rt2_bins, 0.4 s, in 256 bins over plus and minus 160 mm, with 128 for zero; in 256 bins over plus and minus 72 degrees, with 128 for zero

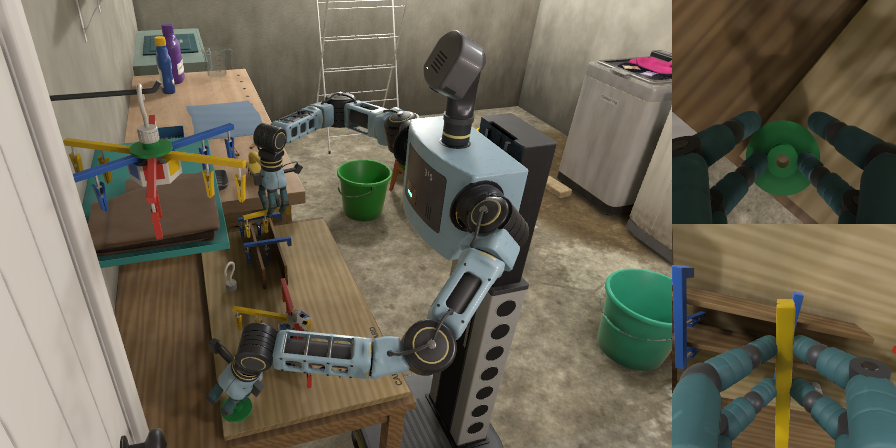R 422 -314 980, 1 0 -100, -23 97 0, 6, tips 19 -10 130, 19 11 131, -19 10 131, -19 -12 130. L 615 209 858, 26 -32 -91, -77 -63 0, 33, tips 19 25 131, 19 -24 131, -19 -20 133, -19 18 133. Base. Camera 613 944 1750, -24 -80 -54, -96 28 1

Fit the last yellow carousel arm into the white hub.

0 121 214 128 128 128 194 255 128 128 128 128 128 128 128 128 128 128 128 128 128 128 128 128 128 128 180 128 128 128 128 128 128 128 128 128 128 128 128 128 128 128
